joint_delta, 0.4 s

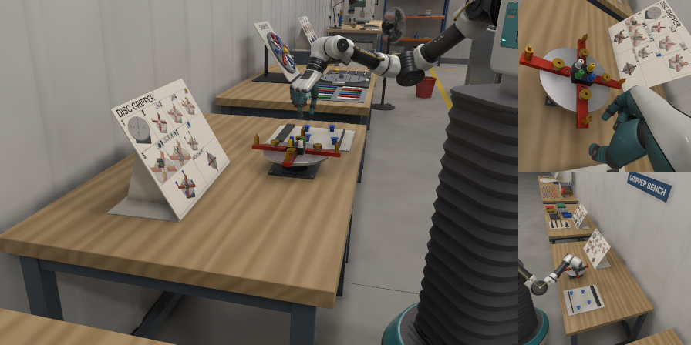R joints 12 48 102 63 -76 -21, 472 -396 964, -1 0 -100, 85 52 -1, 24, tips 15 19 125, 15 74 125, 7 43 74, -10 40 65, -21 39 59. Torso joints 412. Base. Camera 1010 991 1327, -25 -90 -36, -97 26 1

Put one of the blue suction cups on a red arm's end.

R490609299744505145499t500500500i500500500m500500500r500500500l500500500 B500500500
